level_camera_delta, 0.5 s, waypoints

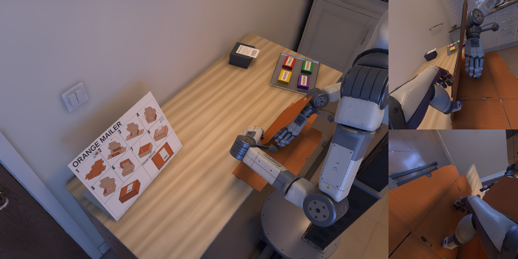R 411 1088 818, -32 93 18, -52 -2 -85, 90, tips 13 -6 124, 19 101 124, 4 98 126, -12 99 122, -27 98 106. L 267 1011 720, 31 94 16, -25 24 -94, 48, tips 15 -16 124, 21 -80 126, 4 -78 125, -12 -78 122, -27 -80 109. Base. Camera 1103, 0 78 62, 100 0 0

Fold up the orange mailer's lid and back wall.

R500513504503501497496t502502501i502497501m500499499r500500500l500501499 L480524509508499501499t500500500i500503499r500500500 B500500500
